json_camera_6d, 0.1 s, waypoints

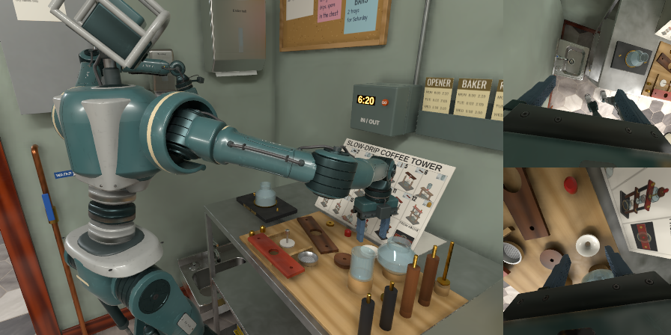R 350 197 876, 2 94 34, 97 -10 22, 64. L -231 -217 1284, 32 86 39, 50 20 -84, 110. Base. Camera 566, -2 -94 -33
{"right": {"position": [0.350, 0.197, 0.876], "rotation": [-0.244, -0.327, 0.913, 0.970, -0.101, 0.223], "gripper": 0.064}, "left": {"position": [-0.231, -0.217, 1.284], "rotation": [0.804, -0.463, 0.372, 0.502, 0.195, -0.842], "gripper": 0.110}, "base": [0.000, 0.000, 0.000]}

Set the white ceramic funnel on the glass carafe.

{"right": {"position": [0.350, 0.203, 0.879], "rotation": [-0.244, -0.325, 0.914, 0.970, -0.107, 0.220], "gripper": 0.064}, "left": {"position": [-0.232, -0.216, 1.283], "rotation": [0.801, -0.466, 0.376, 0.505, 0.187, -0.843], "gripper": 0.110}, "base": [0.000, 0.000, 0.000]}
